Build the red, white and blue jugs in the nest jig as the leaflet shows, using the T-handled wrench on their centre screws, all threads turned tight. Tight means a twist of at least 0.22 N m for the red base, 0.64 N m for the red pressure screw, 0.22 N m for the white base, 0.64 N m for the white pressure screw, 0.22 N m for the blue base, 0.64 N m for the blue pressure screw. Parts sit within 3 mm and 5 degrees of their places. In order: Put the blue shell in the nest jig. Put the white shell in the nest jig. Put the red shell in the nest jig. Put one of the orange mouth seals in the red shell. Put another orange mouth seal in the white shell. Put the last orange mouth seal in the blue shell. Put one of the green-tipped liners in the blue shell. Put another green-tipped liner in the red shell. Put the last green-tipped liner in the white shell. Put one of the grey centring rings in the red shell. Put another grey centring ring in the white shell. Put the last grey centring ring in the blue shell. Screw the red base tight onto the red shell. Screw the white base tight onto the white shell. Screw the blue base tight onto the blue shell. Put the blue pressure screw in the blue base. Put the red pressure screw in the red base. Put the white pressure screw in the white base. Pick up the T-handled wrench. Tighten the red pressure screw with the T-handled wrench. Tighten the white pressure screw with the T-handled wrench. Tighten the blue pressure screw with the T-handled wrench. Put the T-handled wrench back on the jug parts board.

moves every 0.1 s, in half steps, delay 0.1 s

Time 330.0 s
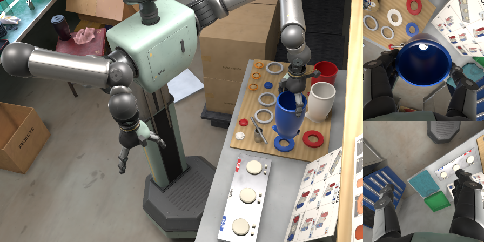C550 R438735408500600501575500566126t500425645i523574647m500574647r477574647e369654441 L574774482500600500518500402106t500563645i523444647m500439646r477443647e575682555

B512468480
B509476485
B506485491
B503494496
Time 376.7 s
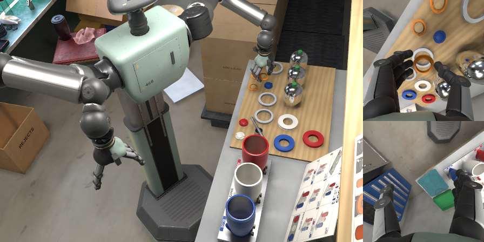C550 R427735398500600500578500562126t500425645i523574647m500574647r477574647e360654433 L569840594500600501593499536045t500532645i523470647m500470647r477470647e516735633

L501458385e590458474
L500460382r500501500e604450462
L500460380m500501500e606458450
L500462380e605464439
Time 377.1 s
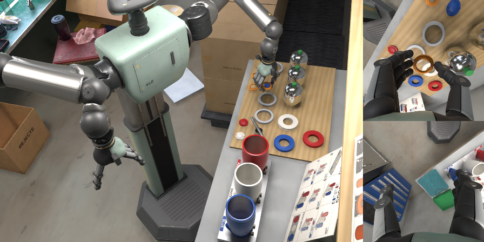C550 R427735398500600500578500562126t500425645i523574647m500574647r477574647e360654433 L569831568500600500593500536045t500532645i523471647m500470647r477471647e537726625

L498464382t500499500e601476427
L490466381
L486466380
L476470383m500501500
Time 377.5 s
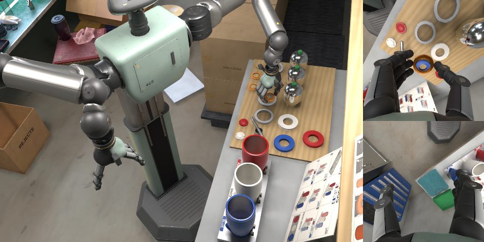C550 R427735398500600500578500562126t500425645i523574647m500574647r477574647e360654433 L568824542500600500593500536044t500532645i523471647m500470647r477471647e558721608

L469470385
L461472385
L456476387499500502500i500501500e562482371
L454478389t500499500e549474367
